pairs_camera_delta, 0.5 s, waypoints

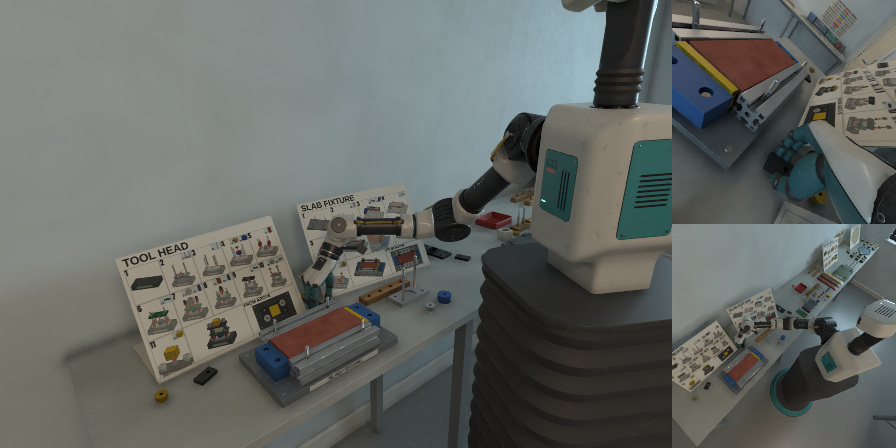R -43 233 1246, 3 94 33, -69 26 -68, 23, tips 15 27 124, 24 66 125, 6 66 125, -10 40 61, -21 40 55. Base. Camera 664, -4 -94 -35

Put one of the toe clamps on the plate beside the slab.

position x=-3 y=-46 z=-17 grip=-14 thumb thumb_x=+1 thumb_y=+12 thumb_z=-4 index index_x=-1 index_y=-6 index_z=-2 middle middle_x=+0 middle_y=-7 middle_z=-3 ring ring_x=+0 ring_y=+1 ring_z=-4 little little_x=+0 little_y=+1 little_z=-3 | base forward=+0 left=+0 turn_left=+0.0
